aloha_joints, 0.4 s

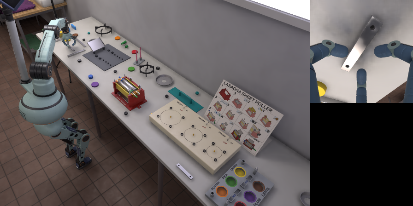R joints -48 62 42 -7 71 -125, 450 510 25, 1 0 -100, -99 10 -1, 46, tips 0 -31 132, 27 15 133, -26 16 132. Torso joints 261. Base. Camera -454 -1532 1250, 52 51 -69, 70 -71 0
[-0.829, 1.076, 0.726, -0.124, 1.237, -2.174, 0.32, 0.000, -0.031, 0.132, 0.027, 0.015, 0.133, -0.026, 0.016, 0.132, 0.261, 0.000, 0.000, 0.000]

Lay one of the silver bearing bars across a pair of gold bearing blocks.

[-0.825, 1.108, 0.739, -0.126, 1.192, -2.171, 0.32, 0.000, -0.031, 0.132, 0.027, 0.015, 0.132, -0.027, 0.016, 0.132, 0.261, 0.000, 0.000, 0.000]
